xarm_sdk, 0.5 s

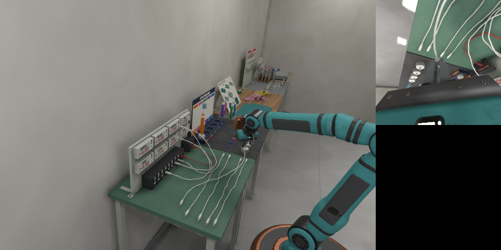R 414 -293 139, 20 -37 -91, 87 49 0, 9. Base. Camera 470 1011 795, 18 -90 -39, -97 -22 5
arm.set_servo_cartesian([413.9, -293.1, 139.4, -179.7, 25.1, 119.2])
arm.set_gripper_position(69)
base.move(0.0, 0.0, 0.0)

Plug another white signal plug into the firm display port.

arm.set_servo_cartesian([527.5, -338.3, 180.9, -179.9, 25.1, 140.2])
arm.set_gripper_position(3)
base.move(-0.1, 0.1, 0.0)
